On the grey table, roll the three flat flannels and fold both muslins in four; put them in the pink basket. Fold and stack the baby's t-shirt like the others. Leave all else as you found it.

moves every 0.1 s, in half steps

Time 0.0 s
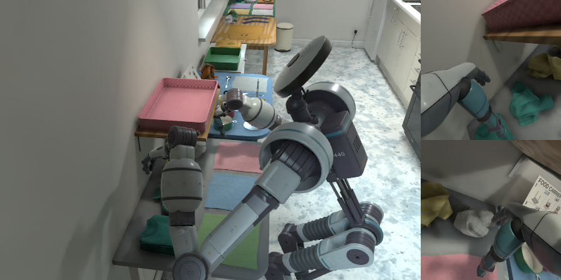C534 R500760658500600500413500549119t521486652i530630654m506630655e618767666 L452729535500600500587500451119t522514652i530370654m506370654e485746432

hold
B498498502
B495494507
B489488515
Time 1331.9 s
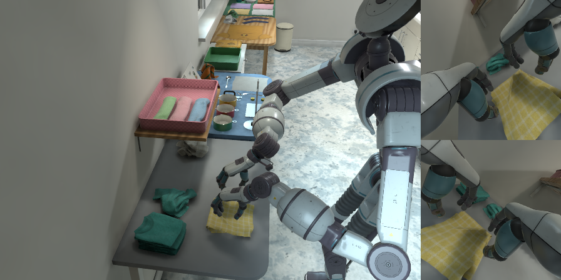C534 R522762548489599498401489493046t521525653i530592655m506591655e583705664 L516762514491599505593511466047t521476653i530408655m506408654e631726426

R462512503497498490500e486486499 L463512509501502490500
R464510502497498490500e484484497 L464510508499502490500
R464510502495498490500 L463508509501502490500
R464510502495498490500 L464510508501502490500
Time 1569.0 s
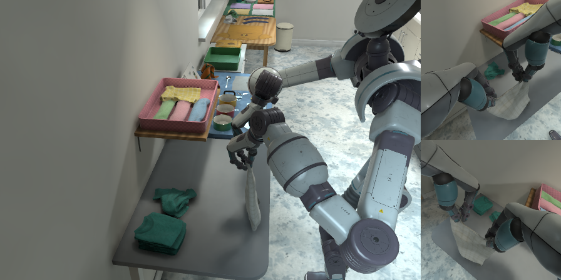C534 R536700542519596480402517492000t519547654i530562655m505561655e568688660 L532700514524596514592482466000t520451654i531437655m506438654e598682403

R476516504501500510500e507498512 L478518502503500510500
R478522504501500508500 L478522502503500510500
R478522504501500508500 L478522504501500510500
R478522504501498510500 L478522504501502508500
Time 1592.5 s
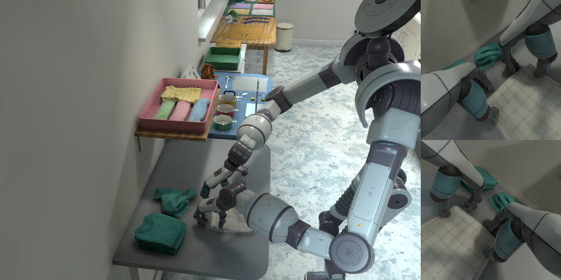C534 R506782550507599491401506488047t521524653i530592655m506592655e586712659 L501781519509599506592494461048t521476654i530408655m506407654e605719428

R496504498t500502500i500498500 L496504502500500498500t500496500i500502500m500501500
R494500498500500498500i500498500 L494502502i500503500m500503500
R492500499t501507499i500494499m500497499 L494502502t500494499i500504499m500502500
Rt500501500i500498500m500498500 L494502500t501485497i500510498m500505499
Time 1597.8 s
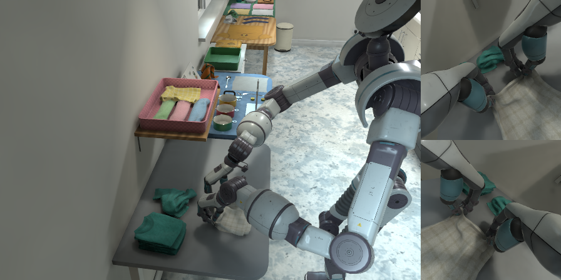C534 R507775549506599491401505489000t522554651i530570655m506565653e585711660 L501775520508599507592495462000t522448651i528430654m506434653e604718427

R508470497500500504500e499490510 L510472499502500502500
R510472499e501494510 L512470499502500502500t503475489
R512470499500500504500e501494510 L514468499502500504500
R512468497 L514468497
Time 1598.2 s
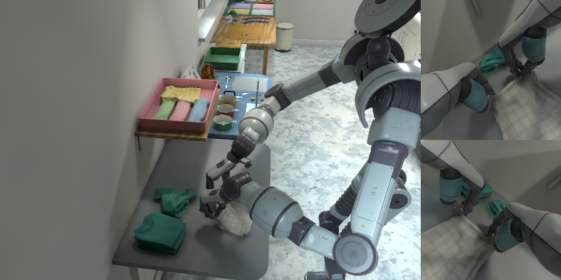C534 R509769549503599490401502489000t522554651i530570655m506565653e585709662 L503768520506599508592497462000t522448651i528430654m506434653e606716424

R514468497498498504500 L514470497502502502500e505482480
R514470497 L514470499502502502500
R514470497500500502500 L514470499
R512468497500500502500 L514470499500500504500
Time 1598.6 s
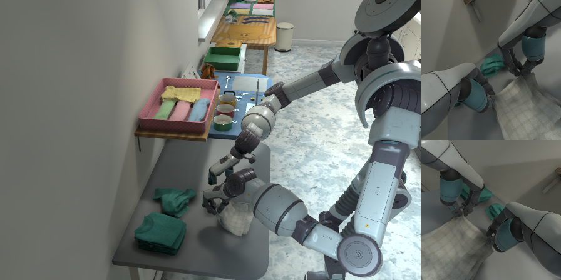C534 R511762548501599490401500488000t522554651i530570655m506565653e585708663 L506762520505599509592499461000t522448651i528430654m506434653e607713421

R512468497500500504500 L514468499
R512470497 L514470499502500504500
R514470497500500504500e497490508 L514468499
R512470499 L514468497502500502500
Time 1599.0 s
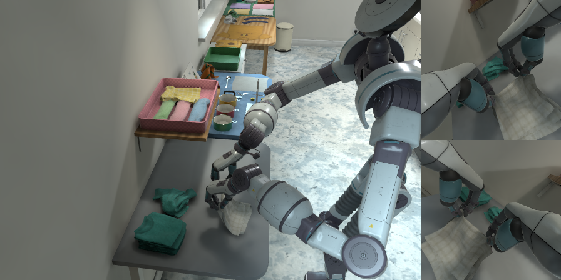C534 R514756548498599490401497488000t522554651i530570655m506565653e585707665 L509756519502599510592502461000t522448651i528430654m506434653e609711418

R512468499500500502500 L514468499502500502500
R510466497498500502500 L512468499
R510466497498500504500 L510466499500500504500
R510466497 L510462497
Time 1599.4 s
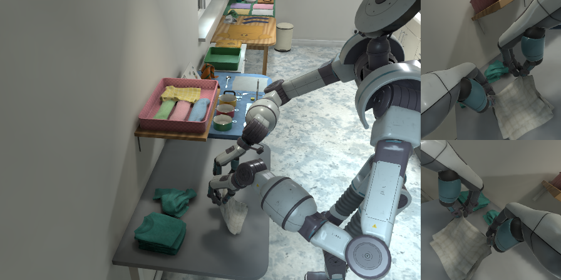C534 R516749547496599489401495488000t522554651i530570655m506565653e585705666 L511749519500599511592505461000t522448651i528430654m506434653e609709415

R510464497500498502500 L510464499500502502500
R508464499500498502500e490484505 L510464499502502502500
R508464499500500504500e490484505 L508464497502500504500
R508464499 L510464497
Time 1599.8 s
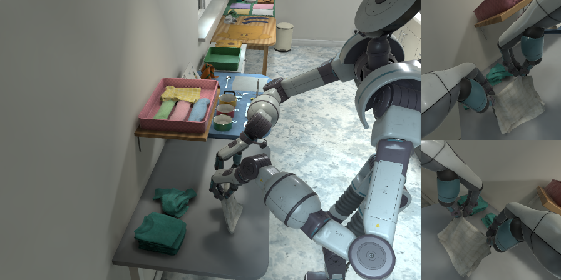C534 R517741547494599489401493488000t522554651i530570655m506565653e583703667 L513741519498599512592507461000t522448651i528430654m506434653e610706412

R508464497500500502500 L510464499502500502500
R506462498500500504500 L510464499502500502500
R508464499 L508464499
R508464499500500502500 L508462497500500502500
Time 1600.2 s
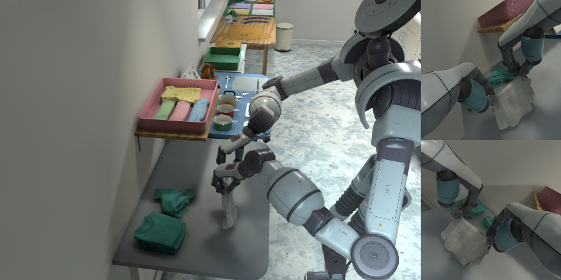C534 R519734547492599489401491488000t522554651i530570655m506565653e582701667 L515734518496599513592508461000t522448651i528430654m506434653e610703410

R508464499500500502500 L508462499500500504500
R506472498500500502500e492488503 L508472499
Re494492502
R500498500
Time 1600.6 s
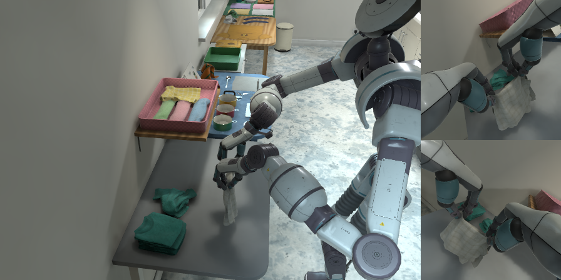C534 R520729547491599489401489488000t522554651i530570655m506565653e581699667 L516729518495599513592510461000t522448651i528430654m506434653e610701409

R500502500500500500500
hold
hold
hold
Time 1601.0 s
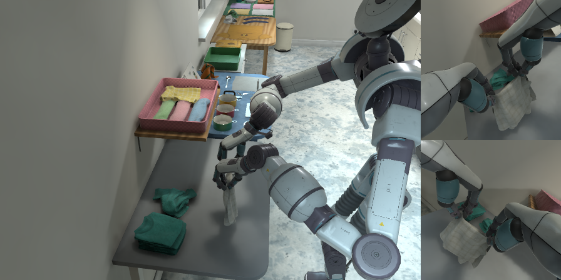C534 R520729547491599489401489488000t522554651i530570655m506565653e581699667 L516729518495599513592510461000t522448651i528430654m506434653e610701409

hold
hold
hold
hold
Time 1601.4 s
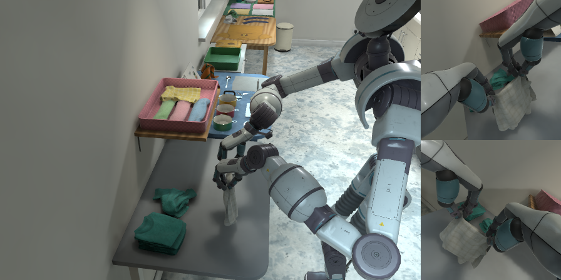C534 R520729547491599489401489488000t522554651i530570655m506565653e581699667 L516729518495599513592510461000t522448651i528430654m506434653e610701409

hold
hold
hold
hold
R500502502492500499500 L500492500
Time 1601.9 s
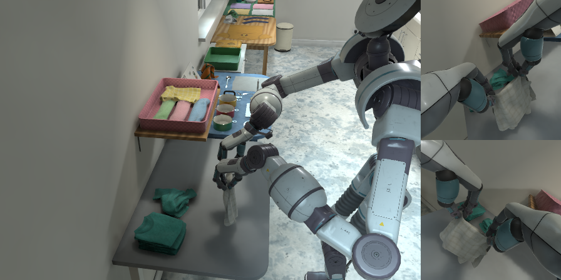C534 R520729547491599488401489488000t522554651i530570655m506565653e581699667 L516729518495599513592510461000t522448651i528430654m506434653e610701409

R500502502484502499500 L500484502496500500500
R500504504480504499500 L500478504494500498500
R502504504480504499500 L502478506494500498500
R500506502482502497500 L500478504494500498500
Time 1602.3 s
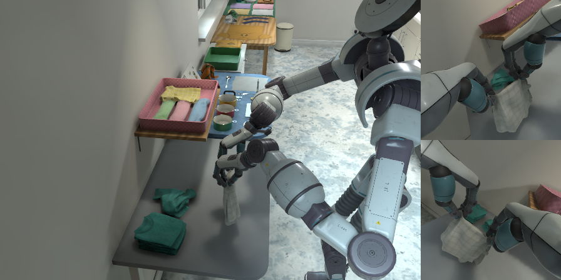C534 R520730547491597475401489491000t522554651i530570655m506565653e586703671 L516725519495599510592508461000t522448651i528430654m506434653e607700410

R500506502482502497500 L502480502494500498500
R500506500480500499500 L500480502494500500500
R500504500480500499500e530510522 L502482504494500502500
R500502500480498499500 L502482506494500502500
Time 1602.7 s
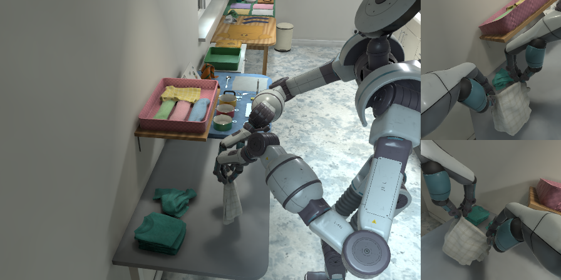C534 R520731546492593463401489493000t522554651i530570655m506565653e592705674 L517721519494600505592507461000t522448651i528430654m506434653e604700411

R500502500480498499500 L500480506494500502500
R500504498480498497500 L500482504494498500500
R498500498480498499500 L500480504494498502500
R498502498480498499500 L502482504494500502500
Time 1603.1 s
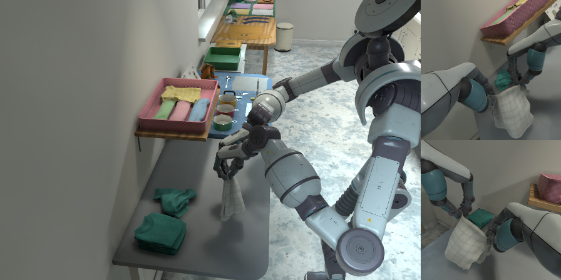C534 R520731545494587451401489493000t522554651i530570655m506565653e597707678 L517717520493600501592507461000t522448651i528430654m506434653e600700413

R500504498480498499500 L502482504494500502500
R500502496478498500500 L502480506494500502500
R500502494478498498500 L502480506492500503500
R500504494476498498500 L503480508492500503500
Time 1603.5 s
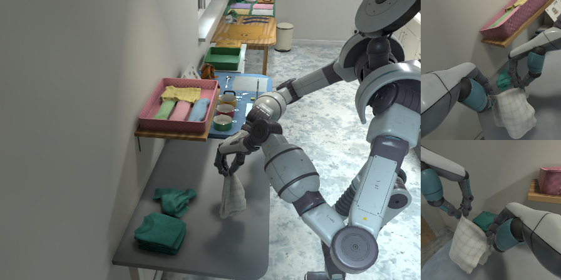C534 R520731544496579438401490493000t522554651i530570655m506565653e603710680 L517714521491600497592507461000t522448651i528430654m506434653e597700415

R497502492476498500500e525510510 L501478508492498503500
R497502492474498500500 L503480508492498503500
R499502492476498498500 L503480508492500503500
R499504492476498498500 L503484508492500503500
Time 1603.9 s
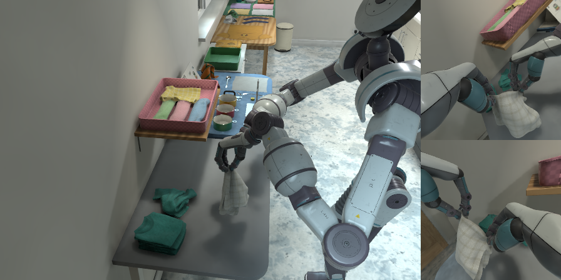C534 R520731541498567426401490493000t521554651i530570655m506565653e607712681 L518710522489599491592507461000t522448651i528430654m506434653e592700418

R499502490478498500500 L501484508492500503500
R497506492478498500500 L501488508492500503500
R495504492478498500500 L501486508492500505500
R497504490478498498500 L503488508492500503500
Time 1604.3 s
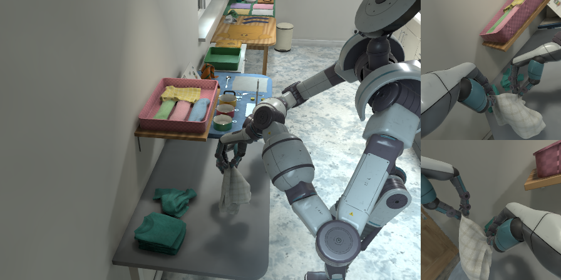C534 R519731539500555416401489493000t521554651i530570655m506565653e611715681 L518707523486598486592507461000t522448651i528430654m506434653e588700421

R497502490480498499500 L503488508492500503500
R500502494488498499500 L500492506
hold
R500500500498500500500
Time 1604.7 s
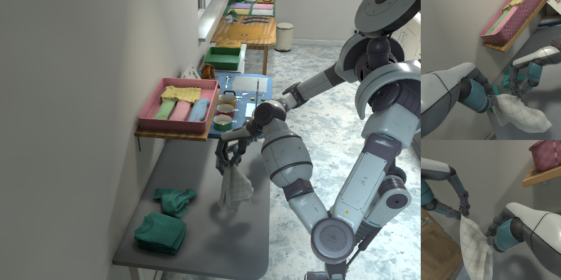C534 R519731538501549413401489493000t521554651i530570655m506565653e612716680 L518706524486598483592507461000t522448651i528430654m506434653e585700423

hold
hold
hold
hold
